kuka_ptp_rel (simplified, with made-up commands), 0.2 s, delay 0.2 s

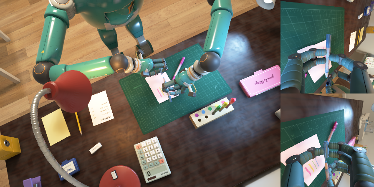R joints 105 60 -68 113 89 -42 -3, 511 54 809, 14 74 -66, 15 65 75, 5, tips 0 -13 128, 12 9 130, -12 9 130. L joints 114 53 -77 71 130 -65 109, 617 21 805, -10 -67 -74, -20 -71 67, 4, tips 0 12 129, 12 -9 130, -12 -9 130. Torso joints 294. Base. Camera 889 -132 1619, -37 5 -93, 41 90 -11

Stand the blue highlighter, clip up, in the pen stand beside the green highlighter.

R: GRIP(0.0)
L: PTP_REL {A1 -0.15, A2 0.61, A3 0.06, A4 1.16, A5 -0.14, A6 0.37, A7 0.43}
L: GRIP(0.0)
